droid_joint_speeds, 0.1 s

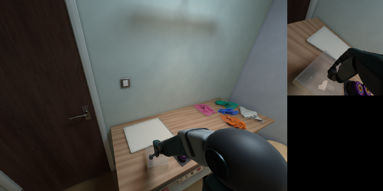R joints -13 7 141 -5 0, 459 109 872, 0 0 -100, 97 22 0, 11, tips 15 28 124, 15 65 125, 6 44 72. Torso joints 547. Base. Camera 32 177 1530, 90 4 -44, 4 -100 0

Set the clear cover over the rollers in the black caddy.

[0.00, -0.12, -0.02, 0.13, 0.00, 1.00, 0.000, 0.000, 0.000, 0.000, 0.000, 0.000, 0.001, 0.001, -0.018, 0.000, 0.000, 0.000, 0.00]
